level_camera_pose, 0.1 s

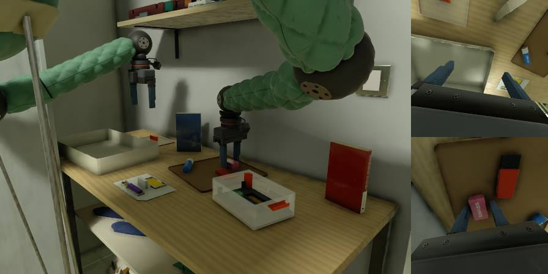R 79 331 948, 0 100 0, -77 0 -64, 47. L -229 152 1089, 0 100 0, 68 0 -74, 110. Camera 1097, 0 25 97, 100 1 0
R520583487500600500423500436047 L443538522500600500568500426110

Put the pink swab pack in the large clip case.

R520583487500600500423500436028
